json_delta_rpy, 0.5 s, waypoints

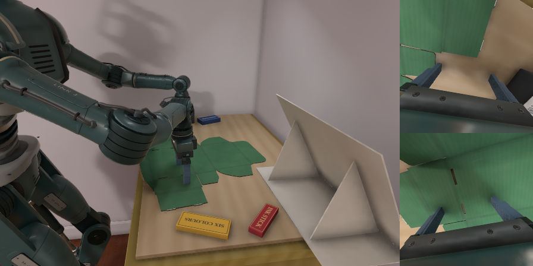R 456 -58 807, 0 0 -100, 0 100 0, 110. L 527 275 810, 0 5 -100, -1 100 5, 110. Base. Camera 321 -760 1237, 24 89 -39, 96 -27 0

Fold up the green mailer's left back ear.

{"right": {"position": {"x": -3.0, "y": -1.6, "z": -14.1}, "rotation": {"roll": -0.2, "pitch": 0.6, "yaw": 0.9}}, "left": {"position": {"x": 1.6, "y": -12.1, "z": -4.3}, "rotation": {"roll": 0.1, "pitch": -0.3, "yaw": -0.2}}, "base": {"forward": 0.0, "left": 0.1, "turn_left": 0.0}}
